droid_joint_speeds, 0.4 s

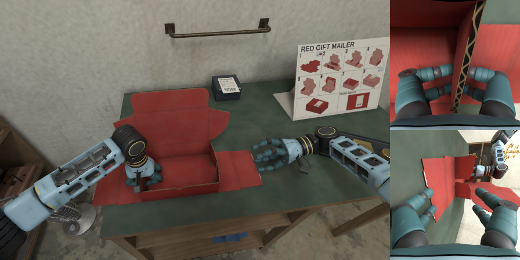R joints 29 55 -45 63 139 -84 -111, 453 -270 53, 1 95 -31, 0 31 95, 73, tips 18 -46 129, 19 43 129, -19 43 129, -19 -45 129. L joints 45 29 -63 94 52 -93 -36, 453 109 -8, 0 0 -100, 1 100 0, 0, tips 19 5 106, 19 -7 106, -19 -5 106, -19 8 106. Torso joints 655. Base. Camera 128 -13 594, 66 -9 -74, -14 -99 0

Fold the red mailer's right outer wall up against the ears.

[-0.02, -0.17, 0.14, -0.26, 0.28, -0.34, -0.08, 0.38, 0.001, 0.003, -0.001, 0.000, 0.000, 0.000, 0.000, 0.000, 0.000, 0.000, 0.002, -0.001, 0.00, 0.01, 0.00, 0.00, 0.00, 0.00, 0.00, 1.00, 0.000, 0.000, 0.000, 0.000, 0.000, 0.000, 0.000, 0.000, 0.000, 0.000, 0.000, 0.000, 0.000, 0.000, 0.000, 0.000]
